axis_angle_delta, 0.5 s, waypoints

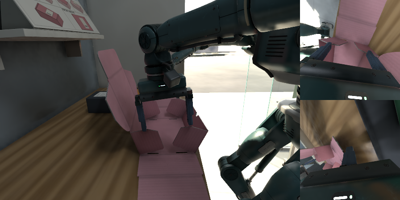R 527 -114 31, 22 60 -77, -26 -72 -64, 0. L 472 277 101, -10 -1 -99, 99 12 -10, 109. Base. Camera 453 685 303, 14 -94 -32, -99 -13 -5

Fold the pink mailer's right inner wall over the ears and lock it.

right position: 0.1 0.0 0.0; rotation: -0.72 0.70 -0.02 0.1; gripper: 0.0
left position: -1.3 -0.2 -1.4; rotation: 0.51 -0.81 -0.30 0.9; gripper: 9.6
base: 0.0 0.0 0.0
